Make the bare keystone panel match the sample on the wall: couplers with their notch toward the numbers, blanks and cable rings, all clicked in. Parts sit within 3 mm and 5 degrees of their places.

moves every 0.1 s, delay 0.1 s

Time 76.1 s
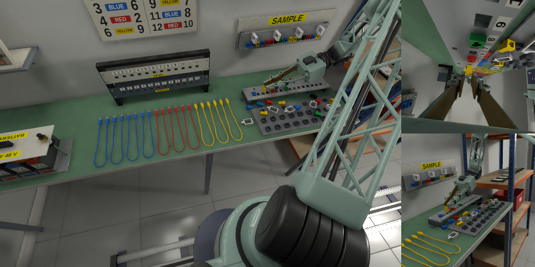C558 R587659427410538479523500403021e626534383

R498502499
R498504500
R500505500
R500505500
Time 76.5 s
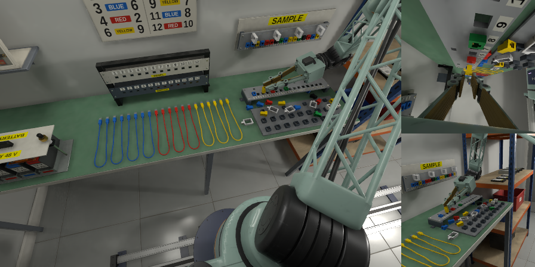C558 R586661427410538479523500403021e626534383

R500506500
R500508500500500499500
R500510500
R499511500
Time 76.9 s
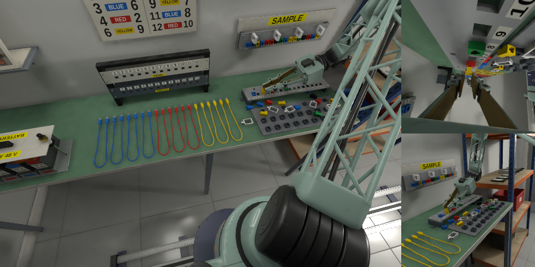C558 R586663427410539479523500403021e626536384

R500511500
R500507499
hold
hold
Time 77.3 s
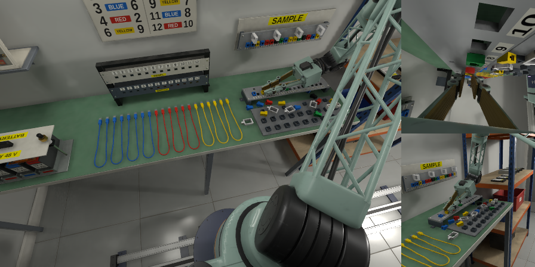C558 R586667426410538479523500403021e627539385

R500500500500500500510
hold
hold
hold
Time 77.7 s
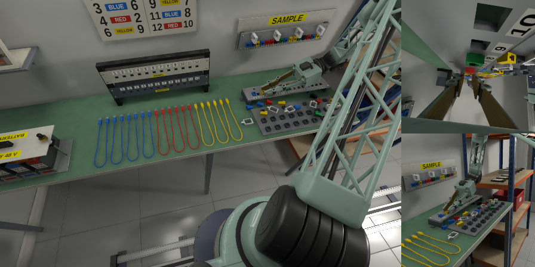C558 R586667426410538479523500403031e627539385

R501498500
R508493502499500499500
R515488503499501498491
R516486502499504493500
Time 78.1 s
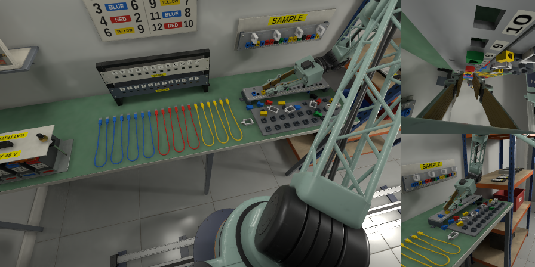C558 R589665427410539479523499403031e627538384

R512487500498506487500
R504488496497507484500
R499491494497508483500
R495493492497508482500
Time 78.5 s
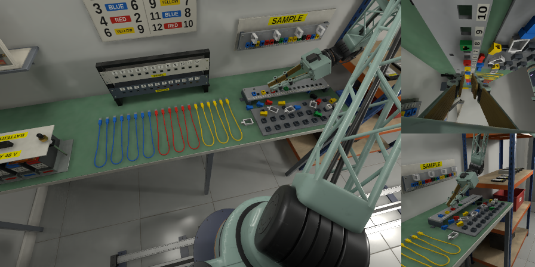C558 R592660426417554486512493401022e625524378

R494494492496507482500
R493496494496507482500
R493497494496507483500
R493496493497507483500
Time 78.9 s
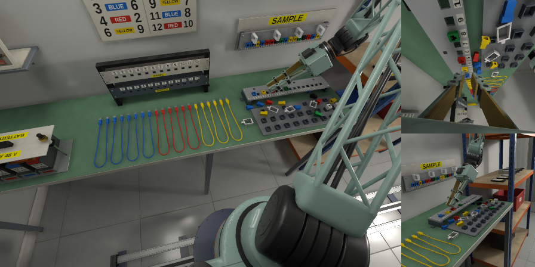C558 R590658423431572492497487401022e615504370

R493498494497507482500
R493497493496507482500
R493498494496507483500
R493498494496507483500
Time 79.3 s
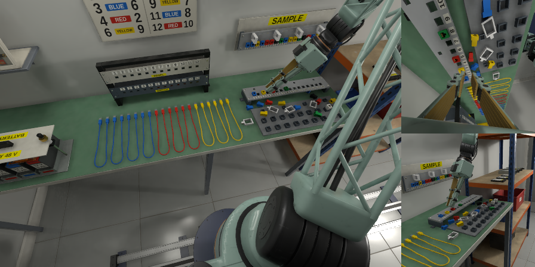C558 R587657420450586496482485403022e602489363

R492499494496507483500
R492499493496507482500
R493500492496507482500
R492500492496508483500
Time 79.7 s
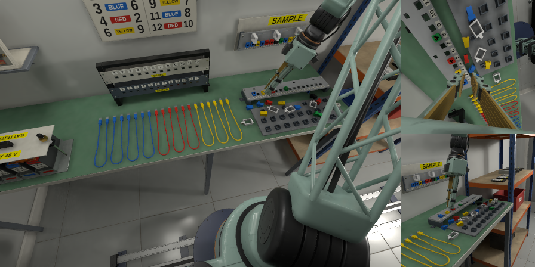C558 R584657417472596496467486407022e587479359

R492502493496508483500
R493503493496507483500
R493505492496507483500
R495508492496507484500
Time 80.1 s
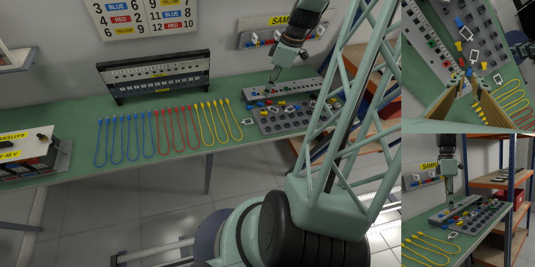C558 R581658414494600493454492412022e573474357

R496511493496507484500
R499515495497506486500
R501518496497504489500
R502513497498503493500
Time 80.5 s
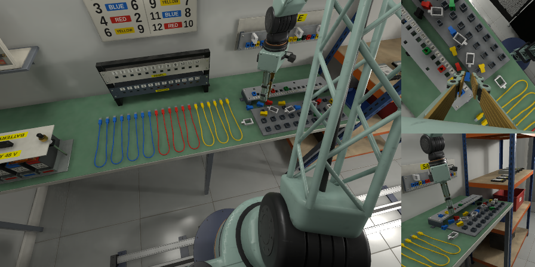C558 R579663411514598489444499417022e562476362

hold
hold
hold
R501506500500499500500
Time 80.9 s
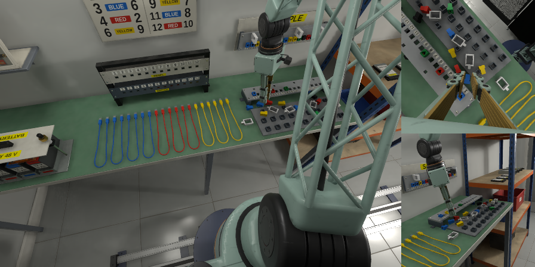C558 R580665411518598488442500418022e559479365

R502511499
R503515498
R503514497
R502512498
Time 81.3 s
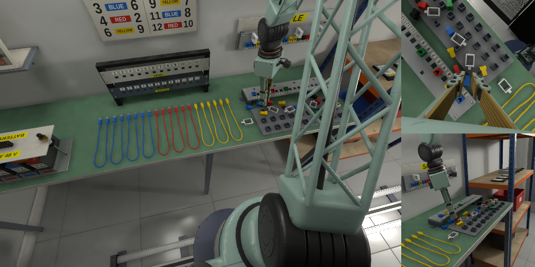C558 R581670410518598488443500418022e560482368

R502510499
R501506499
R501503500
R500501500
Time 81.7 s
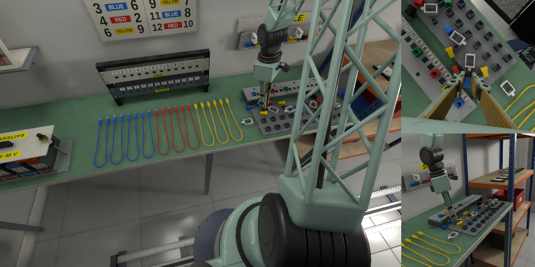C558 R581674410518598488443500418022e561484370

hold
R500500500500500500478
hold
hold
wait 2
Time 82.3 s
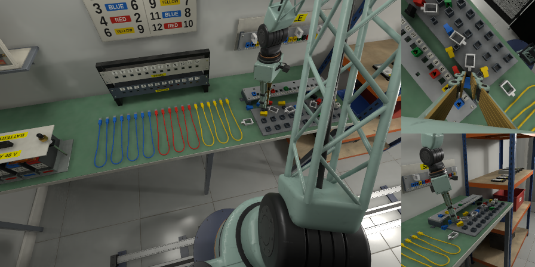C558 R581674410518598488443500418016e561484370

hold
hold
R500496498
R501492497
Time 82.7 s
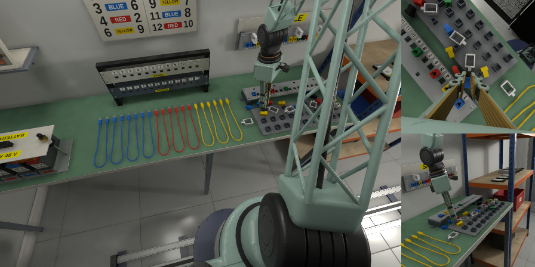C558 R581674410518598488443500418015e561484370

R501488498
R500485499
R500478500499498501500
R500472501500496501500
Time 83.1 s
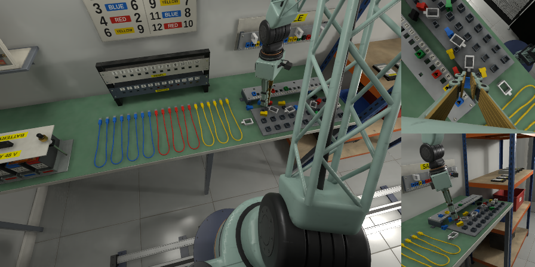C558 R581669409518598488443500418015e561481367

R502472506500490503500
R503478510499485504500
R505485514498483504500
R505490517499482504500
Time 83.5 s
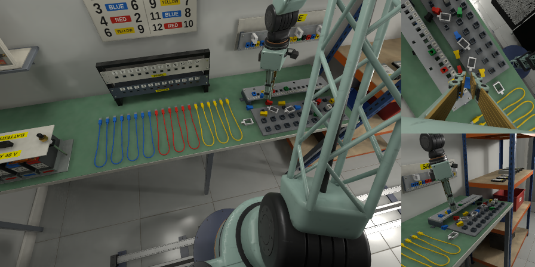C558 R582658411516598490456498410015e561474359

R505494517499482504500
R505496516499482505500
R505498515499482505500
R505498515500482505500
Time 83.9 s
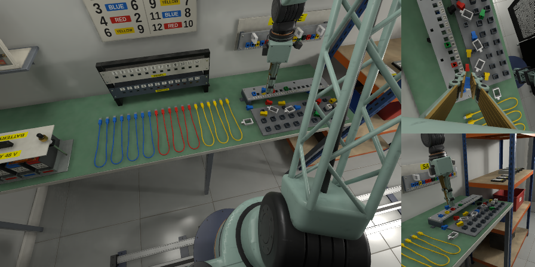C558 R584655418512599491482494402015e564474359

R505499515500482504500
R505500515500482504500
R505501515500482505500
R505500515501482505500
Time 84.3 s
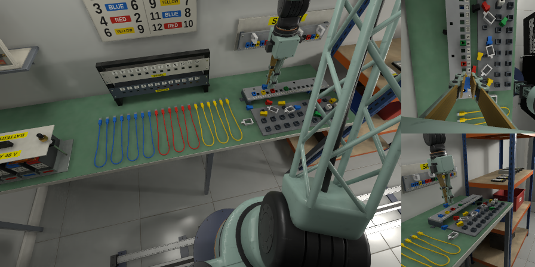C558 R586654425507599492509492401015e568476361

R504501515501482505500
R504502515502482504500
R505504515501482504500
R505505516501483505500
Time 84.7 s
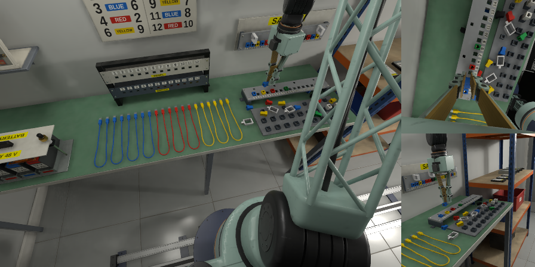C558 R588655431502600494537494407015e571479363

R505509516501483505500
R505513515502483505500
R503517510501485504500
R502518505501488503500
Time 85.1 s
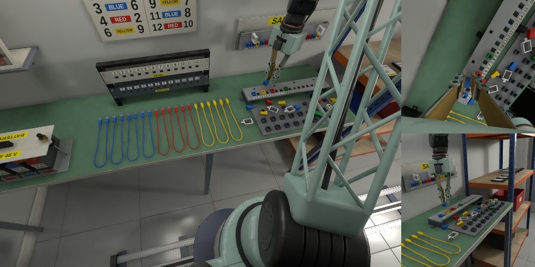C558 R590658438496600494560498420015e576484368

R500513502501493502500
hold
R500499500
hold
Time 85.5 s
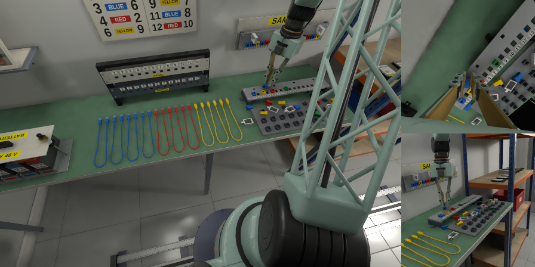C558 R590663440493600494569500427015e578489371

hold
hold
R500504500500501500500
R500507499
R500507499500501500500
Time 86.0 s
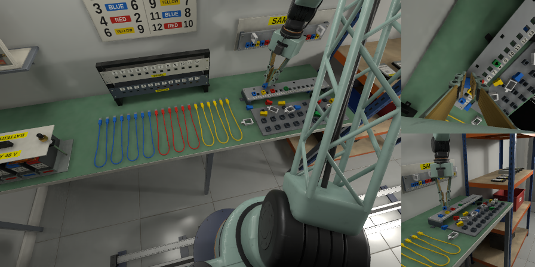C558 R590664440494600494568500427015e578489371

R500504499
R500502500
hold
hold
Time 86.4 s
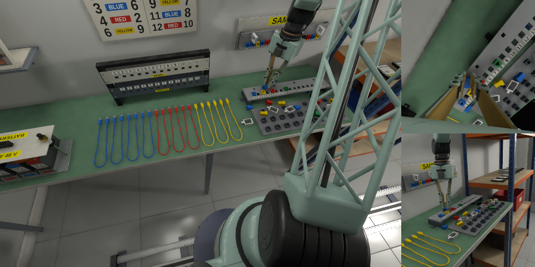C558 R591666439494600494568500426015e578490372

R500500500500500500510
hold
hold
hold
R500499500500500499500
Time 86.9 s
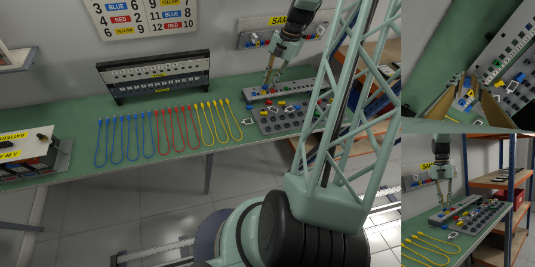C558 R591666439494600494568500426025e578490372

R499492499501500496500
R497485497503501492505
R495484494506501487500
R493487493507500484500
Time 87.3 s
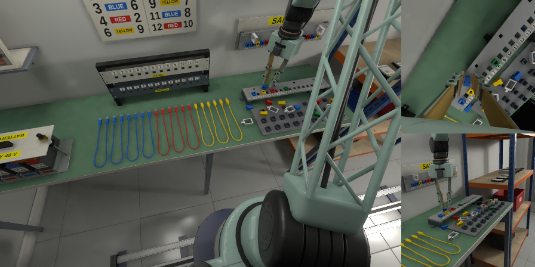C558 R590663439499600496567498426030e575486370

R492491493507499485500
R492494494506499486500
R493496495505500487500
R493496495505500488500
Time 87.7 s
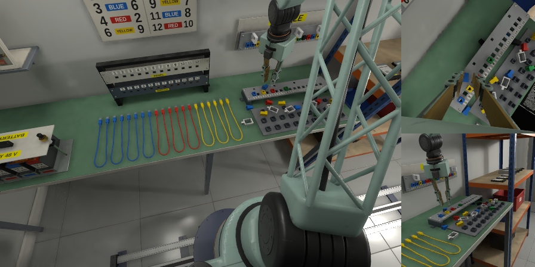C558 R587659436519598507567492426030e563478364

R495496495505499489500
R494496495506498490500
R493497495506499491500
R493496494507499493500
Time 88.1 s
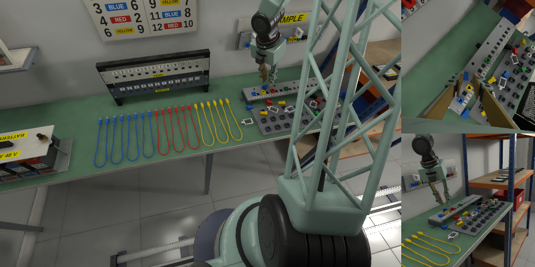C558 R585657433534593516566489426030e554476362

R494497495508498495500
R493497494509498497500
R492498493509499499500
R494501495507499500500
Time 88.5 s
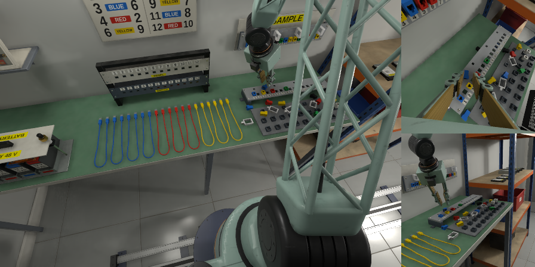C558 R582656431540587528567492426030e548474360

R498508498506499500500
R500510501504499500500
R500506501
hold
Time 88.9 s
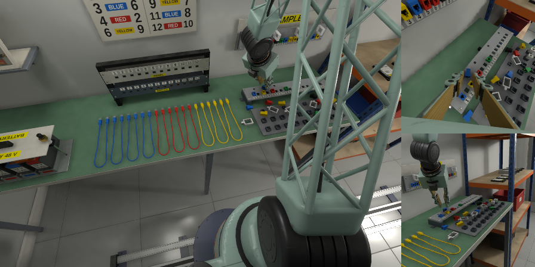C558 R580658430540584537568499427030e547475361

hold
hold
R503504502500501500500
R505508504500502500500
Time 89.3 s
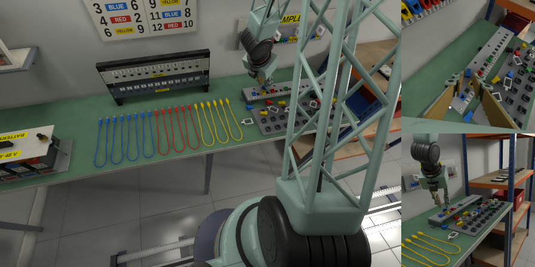C558 R580658430540584537568499427030e547475361

R506511506
R505511506
R505511505
R504509504
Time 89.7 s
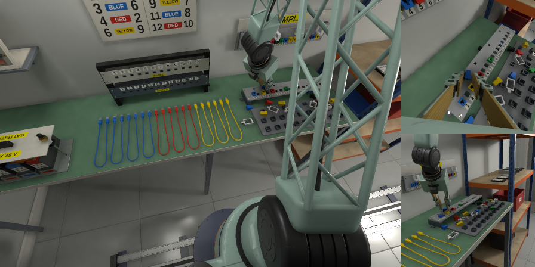C558 R583663432540584536567499426030e548479365

R502505502
R501502501
hold
hold
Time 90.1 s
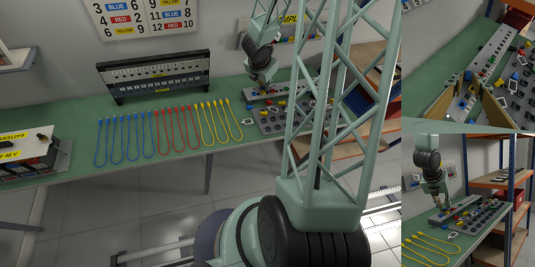C558 R584665433540584536567499426030e549481368

R500500500500500500483
hold
hold
hold
hold
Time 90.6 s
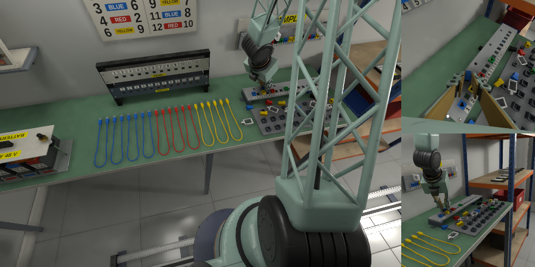C558 R584665433540584536567499426022e549481368

hold
R500498500
R500490499499500499500
R501480496498500496500
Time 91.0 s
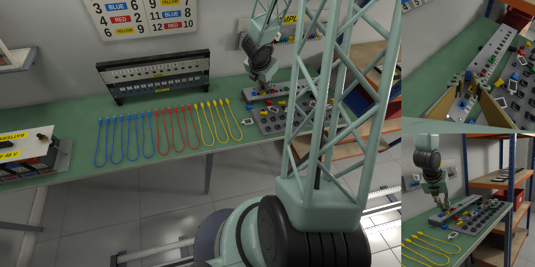C558 R584665433540584536567499426021e549481368

R504478489495502493500
R506482482492503490500
R507488478489505490500
R507493477486506491500
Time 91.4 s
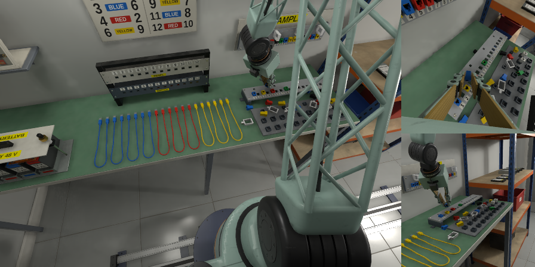C558 R585657429548583530566489426021e546476362

R507499478484507493500
R506502478483508496500
R506501479483509499500
R505502480484510503500
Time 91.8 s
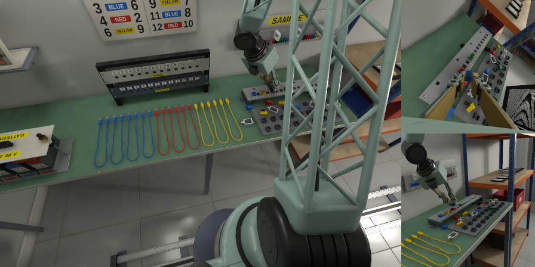C558 R588655419557582509557468425021e543478364

R505503481485511506500
R505503483486511509500
R504502485487511512500
R504502486489511514500
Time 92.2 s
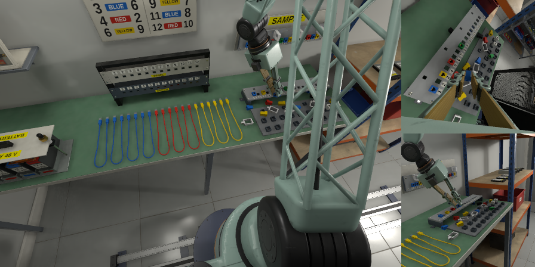C558 R590655411551585483549455425021e548481368

R504502486490511515500
R504502486492511515500
R503502487493510516500
R503502488495510517500
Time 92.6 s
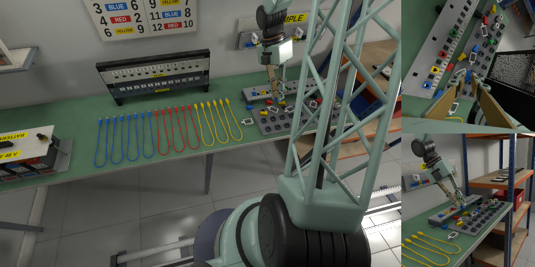C558 R592656405529589464547454425021e561483369

R503502489496510518500
R503502489497509518500
R503502489498509518500
R503502489498510518500
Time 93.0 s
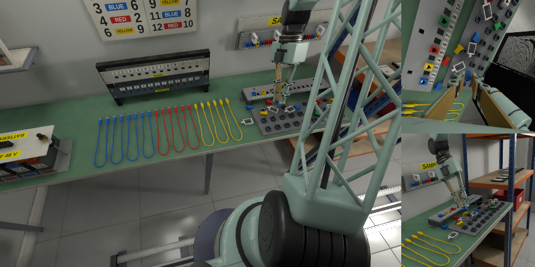C558 R593657400502590456548461421021e575485369

R503503489499510519500
R503504490500510518500
R503504490501510518500
R503504489502510518500
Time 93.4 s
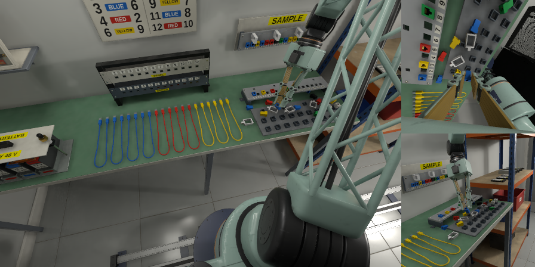C558 R594658396473586457545472415021e592489368

R503505489502510518500
R503506490503511517500
R503509491503511516500
R502510492503511516500
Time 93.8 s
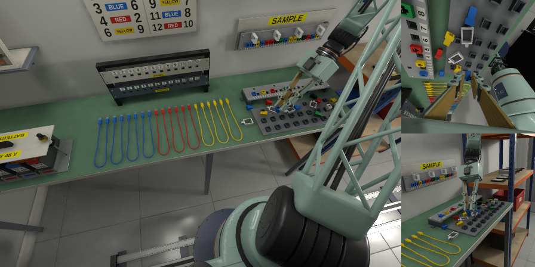C558 R595660392447577465538485409021e609495365

R501512494504510516500
R501515495504510514500
R501515497503508511500
R501509499502505506500
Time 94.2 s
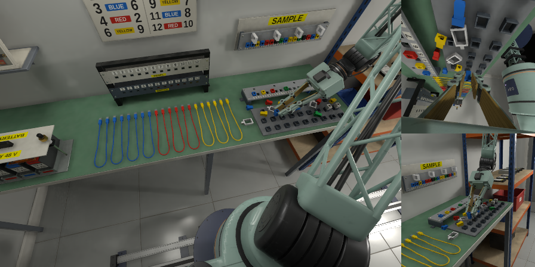C558 R595665389427564478526497404021e626505363

hold
hold
hold
R500503499500499499500
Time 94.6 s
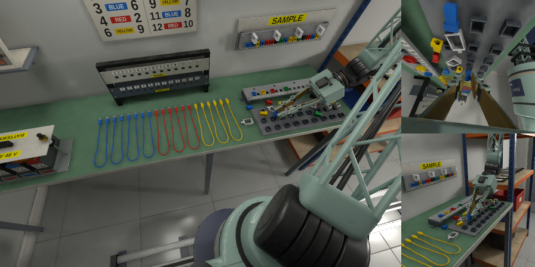C558 R596667389422561483522500402021e631509363

R501505499
R500506500500499500500
R500507500
R500509500
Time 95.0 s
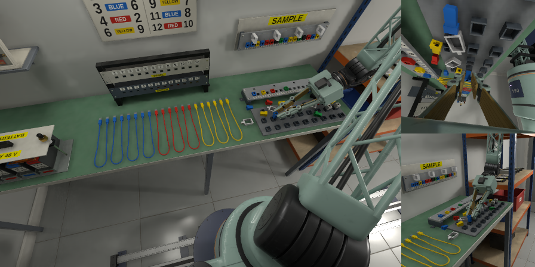C558 R596669388423561482523500403021e631510364

R501510500
R500507500
hold
hold
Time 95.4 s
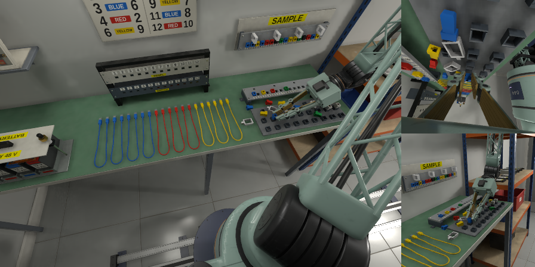C558 R596672388423561482523500403021e632513365

R500500500500500499500
hold
R500500500500500500510
hold
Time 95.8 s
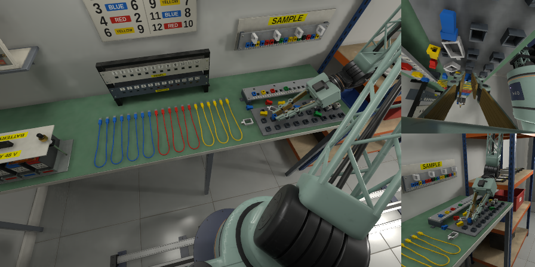C558 R596672388423562482523500403021e632512365

hold
hold
R502499500
R507492502500500499500
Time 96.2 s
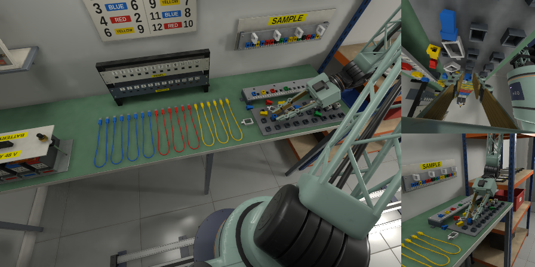C558 R596672388423561482523500403031e632513365

R512484503501500498500
R512476503502501494500
R507473502503501490500
R496483500502500491500
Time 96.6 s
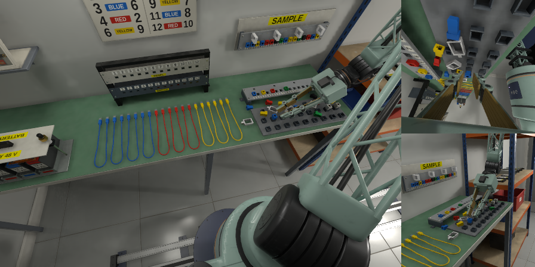C558 R600666389426565483522501402031e630506361

R489499498500499495500
R492506499
R496502498
hold
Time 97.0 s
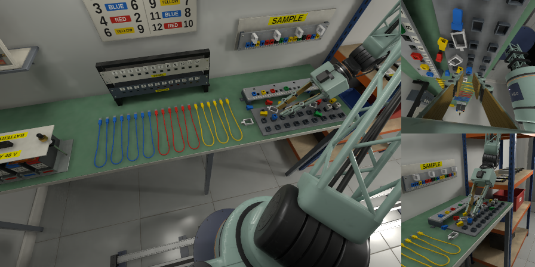C558 R597663389432571484522500403031e624498358

hold
R497503499499500501500
R493507498
R490510498
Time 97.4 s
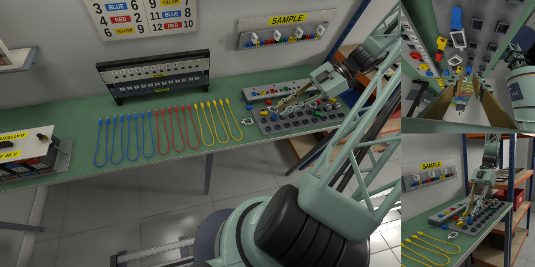C558 R597663389431571484522500403031e624498359

R489510498
R491509499
R493507498
R496504498
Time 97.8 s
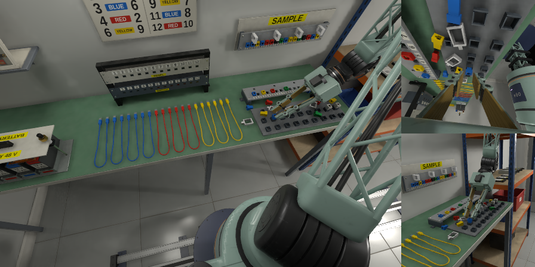C558 R592668388431570484523499403031e623501362

R498503499
hold
hold
R500500501500500500482
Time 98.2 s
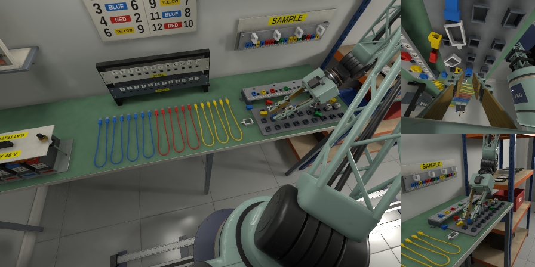C558 R591669387431570484523500403031e623501362

hold
R500500500
hold
hold
